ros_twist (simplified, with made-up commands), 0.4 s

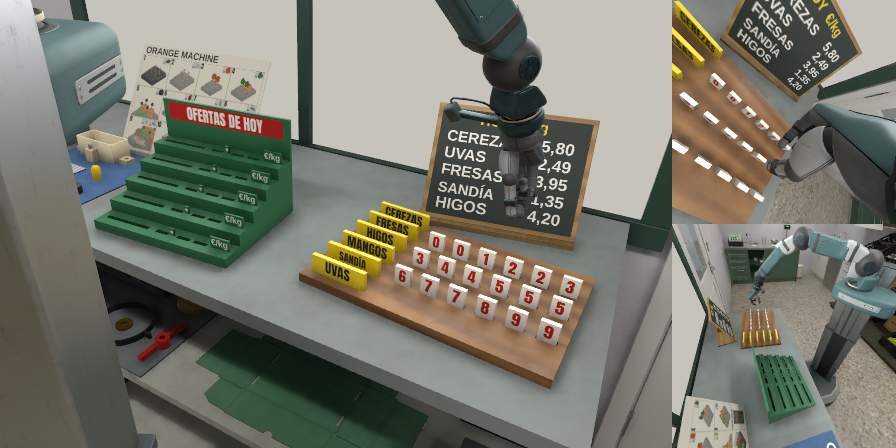R 291 -619 183, -38 2 -93, 73 -61 -31, 11, tips 15 28 124, 16 65 125, 6 43 75. Base. Camera -441 -326 567, 87 -1 -49, 0 -100 2

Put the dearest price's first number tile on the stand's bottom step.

twist: {linear: {x: 0.000, y: -0.001, z: -0.082}, angular: {x: 0.00, y: 0.00, z: 0.00}}
gripper: {position: 0.011}
thumb: {thumb_x: 0.000, thumb_y: 0.000, thumb_z: 0.000}
index: {index_x: 0.000, index_y: 0.000, index_z: 0.000}
middle: {middle_x: 0.000, middle_y: 0.000, middle_z: 0.000}
cmd_vel: {linear: {x: 0.000, y: 0.000}, angular: {z: 0.000}}
